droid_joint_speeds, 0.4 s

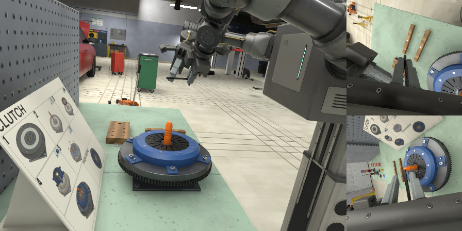R joints 98 44 -95 122 -34 -1 -12, 506 -57 298, 23 78 -58, 16 -62 -77, 24. L joints 106 17 -94 122 -49 -7 -148, 440 -66 292, 17 -62 -77, -20 74 -64, 5. Torso joints 798. Base. Camera 499 788 406, -2 -96 -29, -99 -2 12

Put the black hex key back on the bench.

[-0.02, 0.01, 0.00, 0.00, 0.02, 0.00, -0.02, 1.00, 0.00, 0.00, 0.00, 0.00, 0.00, 0.00, 0.00, 1.00, 0.000, 0.000, 0.000, 0.000]
